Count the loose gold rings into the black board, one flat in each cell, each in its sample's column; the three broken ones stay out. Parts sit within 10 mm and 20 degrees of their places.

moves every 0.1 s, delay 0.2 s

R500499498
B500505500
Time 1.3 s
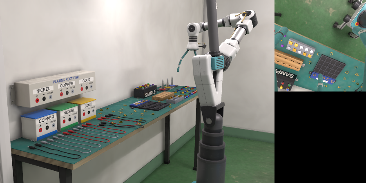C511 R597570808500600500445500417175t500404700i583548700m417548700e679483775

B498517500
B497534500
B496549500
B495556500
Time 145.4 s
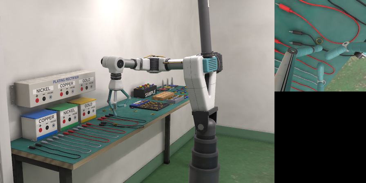C511 R472616685499600501588501452009t500500700i514508646m486508646e529553753

hold
Rt500499500
Rt500486504i505503515m495503515
Rt500455508i524514540m476514540
Rt500432506i551529550m449530550
Rt500430497i560534533m440534533
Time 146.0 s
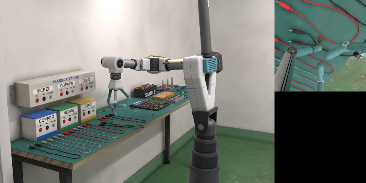C511 R472616685499600500589500454013t500496701i515509650m485509650e529554753

Rt500450491i541523512
Ri518510501m482510501
Rm496503500
Ri501501500
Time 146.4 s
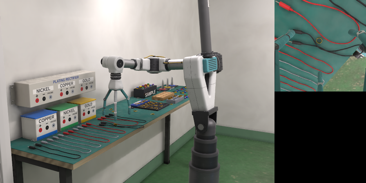C511 R472616685499600500589501454167t500413703i579546700m421545700e529554753

Rt500503500i498499500m503499500
R500500499t500509500i493496500m507496500
R500501499t500512500i490495500m510494500
R500502499t500512500i491495500m509494500
R500504499t500512500i491495500m509494500
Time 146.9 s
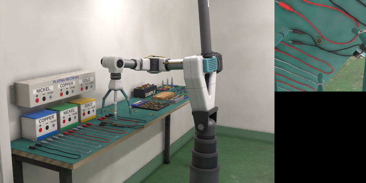C511 R472616685499600500589501454171t500408700i580546700m420546700e529554753

R500505499t500512500i491495500m509495500
R500506500t500511500i491495500m509495500
R500507500t500512500i491495500m509495500
R500507500t500512500i491495500m509495500
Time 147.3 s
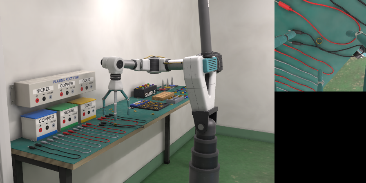C511 R472617685499600500589500454140t500425700i567539700m433538700e529554753

R499508500t500512500i491495500m509495500
R499509500t500512500i491494500m510495500
R499510500t500512500i491494500m510494500
R499510499t500512500i491494500m510494500
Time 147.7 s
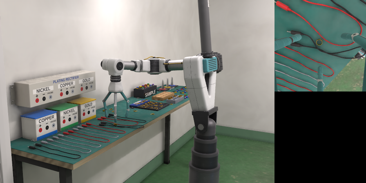C511 R472620686500600500589500453112t500441700i556533700m445532700e530555753

R500509499500499499500t500512491i490495500m510494500
R500509499t500512480i490495499m510494496
R500508500t500512470i490494491m510494486
R500508500t500511478i490494480m510494476
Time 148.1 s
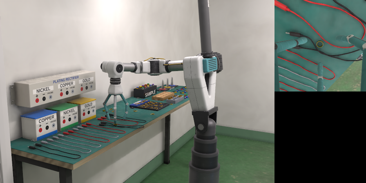C511 R472623686500600500589500454082t500458697i544525700m457525700e530557753

R500507500t500511489i490494470m510494473
R500506500t500510498i491495478m509495483
R499506499t500505499i491495488m509495492
R499505499t500504500i491495498m507496499
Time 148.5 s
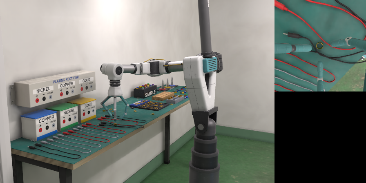C511 R472626686500600500589500454048t500474668i528516679m473516675e530559753

R500504499i495497499m505497499
R500503499t500500501i499500500m501500500
R500503499t500503498i497498498m504498498
R500502499t500501500i498499500m501499500
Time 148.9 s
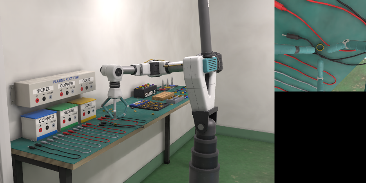C511 R471628686500600500589500454028t500481668i518510668m482510668e530560753

hold
Rt500499501
hold
hold
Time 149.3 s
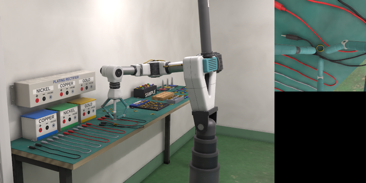C511 R471629686500600500589500454025t500481668i516510667m484509667e530560753

R501505499
R501511499
R501516499
R500517499
R500514499
R500510499
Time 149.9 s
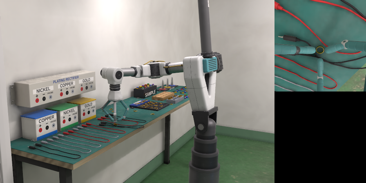C511 R471632686500600500589500454025t500481668i516510667m484509667e530562753

R500507499
hold
R501502499
R501501499501501500500
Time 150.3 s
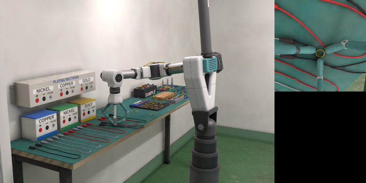C511 R471636686500600500589500454025t500481668i516510667m484509667e531564753

Rt500505500i496498500m504498500
Rm504498501
Rt500505500i496497500
Rt500501500i499499500m500500501
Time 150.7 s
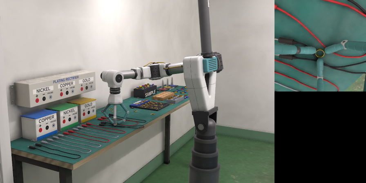C511 R471636686500600500589500454020t500484668i514509667m485508667e531564752

Rt500504498i496498498m504498499
R500501500500500500500i496497498
hold
hold
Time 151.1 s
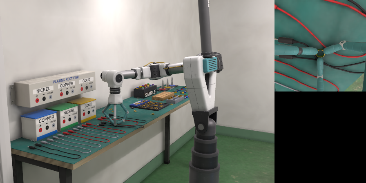C511 R471636686500600500589500454016t500488667i513508667m486507667e531564752

R500495500
R502488502
R508481513i496498498
R517478525
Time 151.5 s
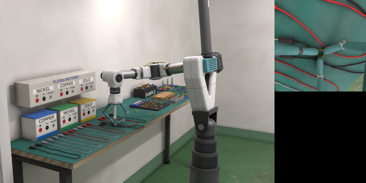C511 R471636687500600500589500454015t500488667i513507667m487507667e531564753

R527481543
R535487557
R540492566
R543496570
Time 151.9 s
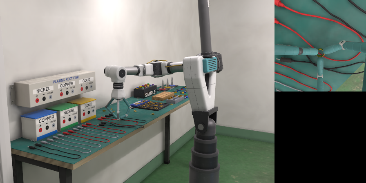C511 R477630695500600500589500454015t500488667i513507667m487507667e535561759

R544498571
R544499572
R544499572
R544498572
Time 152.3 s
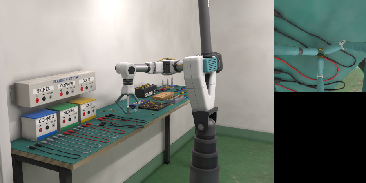C511 R490629718499600500589500454015t500488667i513507667m487507667e553560776

R544498571
R543498571
R543499572
R543499572
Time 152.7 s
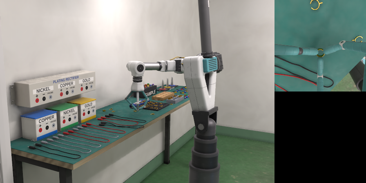C511 R502629739500600500589500454015t500488667i513507667m487507667e575558789

R544499572
R544498572e569489507
R544498572e564488503
R543498571
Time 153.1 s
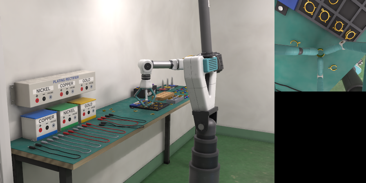C511 R517629765500600500589500454015t500488667i513507667m487507667e598556795

R541500567
R539502562
R533506552
R526509541501500500500
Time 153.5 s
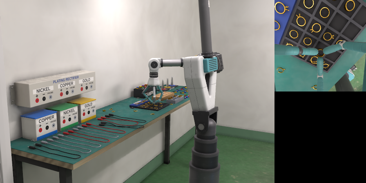C511 R531629788500600500589500454015t500488667i513507667m487507667e618553795

R516512526
R508512513i497499498
R503509504t500501500i499499500m501499500
Rt500499500i501500500m499500500
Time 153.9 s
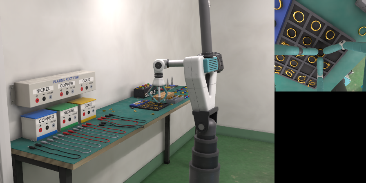C511 R539632801500600500589500454015t500488667i513507667m487507667e627552794

Rt500498500i501501500m499501500
Rt500497500i502501500m498501500
Rt500497500i503502500m497502500
Rt500496500i503502500m497502500
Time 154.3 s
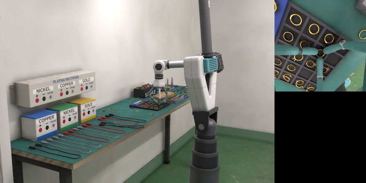C511 R539634802500600500589500454017t500487667i514507667m486508668e628553794

Rt500496500
hold
hold
hold
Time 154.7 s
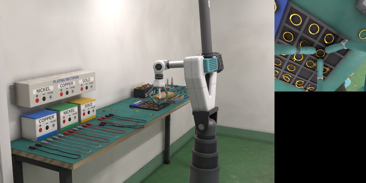C511 R539634802500600500589500454026t500482667i517509667m483510668e628553794

Rm501500500
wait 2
R504490501500501500500
R510483503500503500500
R527480512500509500500
R544484519500515500500
R554491524500518500500
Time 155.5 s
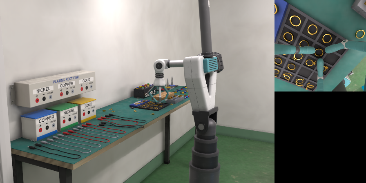C511 R541631803500600500588500452026t500481667i517509667m484510668e629552794

R554497523500518500500
R543500519500514500500
R532502513500509500500
R519502508
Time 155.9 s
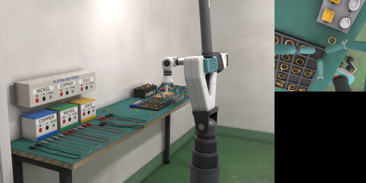C511 R557629810500600500578500437026t500481667i517509667m484510668e642549790

hold
R503499500
hold
hold
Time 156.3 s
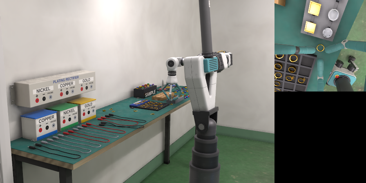C511 R563630813500600500574500433026t500481667i517509667m484510668e648548787

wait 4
R500504498
R500510498
R500515498
R500516498
R500513499
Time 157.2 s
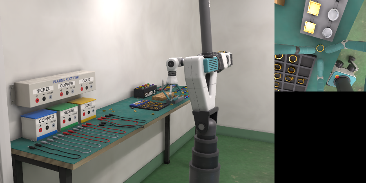C511 R563631813500600500574500433026t500481667i517509667m484510668e648548787

R500509499
R501506499
R500504498
hold
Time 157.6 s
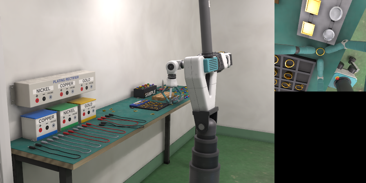C511 R563636813500600500574500433026t500481667i517509667m484510668e648549788

hold
hold
Rt500504501i496498500m504497500
hold
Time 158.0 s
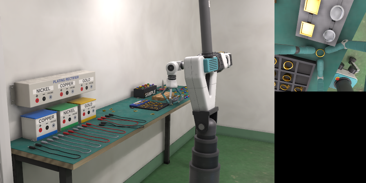C511 R563637813500600500574500433026t500481667i517509667m484510668e648549788

Rt500505500i496498500m504497500
Rt500501499m502499499
Rt500503498i496498498m504498498
hold
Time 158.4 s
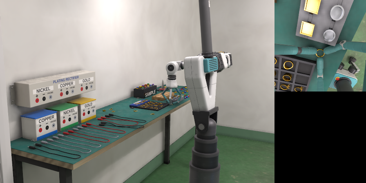C511 R563637813500600500574500433017t500485668i513508667m487507668e648549788

Rt500503499m504498498
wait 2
R500492498
R498485496
R490478486500495500500
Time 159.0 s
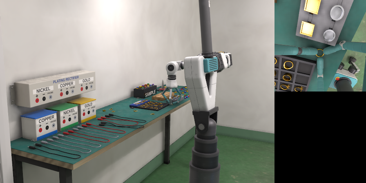C511 R563637813500600500574500433015t500487666i512507667m488507667e648549788

R480475473500488500500
R467479456500476500500e480502508
R458485444500466500500e470504511
R454493438500461500500e461505513
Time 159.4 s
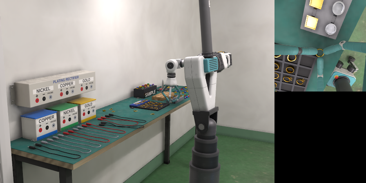C511 R561632810500600500577500436015t500486667i512507667m488507667e647549788

R454499439500461500500
R460505447500468500500
R468509457500476500500
R480512471499486500500
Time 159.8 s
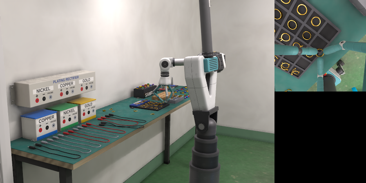C511 R547629792500600500595500470015t500486667i512507667m488507667e636550792

R490513484t500502499m503498499
R496510493500498500500t500501500i499499500m501499500
Rt500499500i501500500m499500500
Rt500498500i501501500m499501500
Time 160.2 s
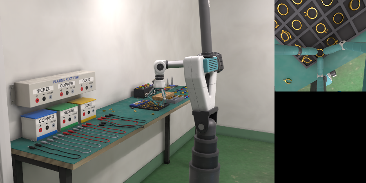C511 R539632781500600500600500490015t500486667i512507667m488507667e626553794

Rt500497500i502502500m498502500
Rt500496500i503502500m496503500
Ri503502500
Rt500498500i502501500
